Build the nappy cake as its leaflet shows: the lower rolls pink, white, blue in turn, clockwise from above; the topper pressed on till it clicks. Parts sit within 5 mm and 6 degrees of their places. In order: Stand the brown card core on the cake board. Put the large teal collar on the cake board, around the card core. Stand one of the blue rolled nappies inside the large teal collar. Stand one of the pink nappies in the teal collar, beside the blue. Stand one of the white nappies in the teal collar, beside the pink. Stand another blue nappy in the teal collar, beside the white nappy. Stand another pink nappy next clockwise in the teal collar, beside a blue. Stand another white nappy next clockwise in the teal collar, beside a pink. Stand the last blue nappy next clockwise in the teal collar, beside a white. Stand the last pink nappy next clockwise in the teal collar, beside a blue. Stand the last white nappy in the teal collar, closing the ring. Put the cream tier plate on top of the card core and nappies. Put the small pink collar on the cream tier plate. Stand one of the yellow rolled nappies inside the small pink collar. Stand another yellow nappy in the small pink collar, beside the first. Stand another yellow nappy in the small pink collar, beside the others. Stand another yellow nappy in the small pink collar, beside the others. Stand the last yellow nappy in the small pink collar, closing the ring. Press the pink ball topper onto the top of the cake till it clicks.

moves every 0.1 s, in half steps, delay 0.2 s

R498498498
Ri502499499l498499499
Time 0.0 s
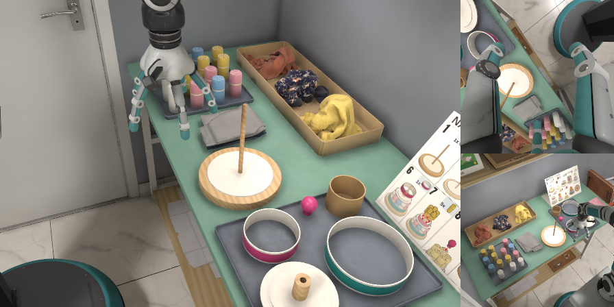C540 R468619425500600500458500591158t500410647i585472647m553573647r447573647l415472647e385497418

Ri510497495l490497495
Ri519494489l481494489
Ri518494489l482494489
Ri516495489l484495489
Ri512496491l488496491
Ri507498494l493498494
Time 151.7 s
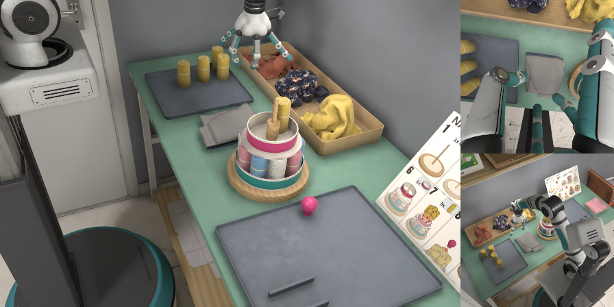C540 R514642530499600501460500408059t500462647i611464630m522531647r478531647l388464629e445516487

R468524594502494498500i503499497
R468522594502494500500i502499498
R468524594
R468524594500496500500i503499497
R468524594500494500500
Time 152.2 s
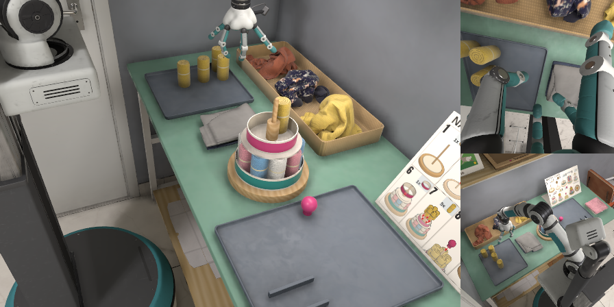C540 R506649557499600500465500406059t500462647i610464632m522531647r478531647l388464629e444524501

R468526594502494500500
R467528592502494500500i503499497
R470532587
R472538577500496498500
R480540553
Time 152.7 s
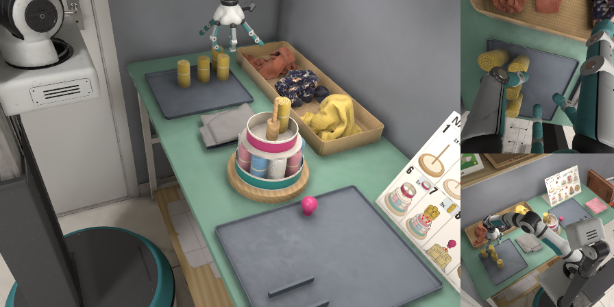C540 R497657583499600500470500405059t500462647i611464631m522531647r478531647l388464629e442538515

R489534529502498500500
R498518509
hold
R497498496
hold
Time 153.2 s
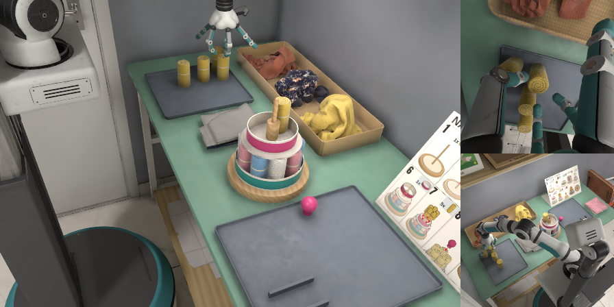C540 R494665594500600500471500404059t500462647i611464630m522531647r478531647l388464629e441550523

R499502496t500502500i501500499m499498500r501498500
R501518496t500506500m497495500r503496500
R501534496t500509500m495493500r505493500
R500534498t500505500i502499498m497495500r506492500
R500524498t500505500m497495500r503496500
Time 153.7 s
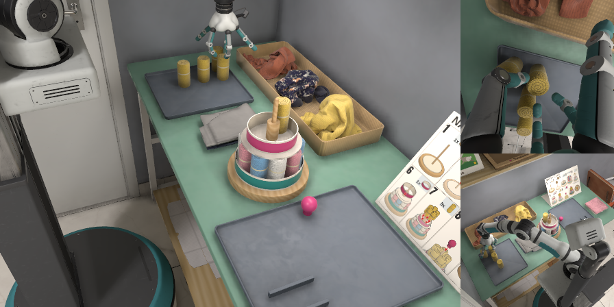C540 R494668594500600500471500404053t500466647i611464631m521528647r479529647l388464629e442551524

R500510498t500502500m498498500
Rt500504499i501500499m498497499r501498499l501500501
Rt500507497i497501502m496495497r503495497l506502505
R499496496i494502505
R500476492t500507497i493502506m496494497r504495497l506502505
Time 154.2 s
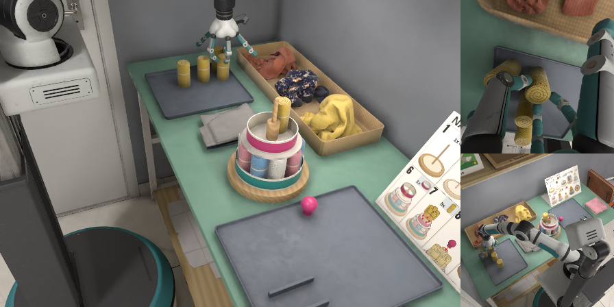C540 R494673594500600500471500404043t500471647i611464631m518524647r483524647l388464630e442555524

R504454481i495502504m496495498r504496498l506502505
R513440453500502500500i497501502l506502505
R524438424500506500500l506502504
R529442409500506500500i498501502l506502504
R530450404500506500500i496501502r503496499l506502504
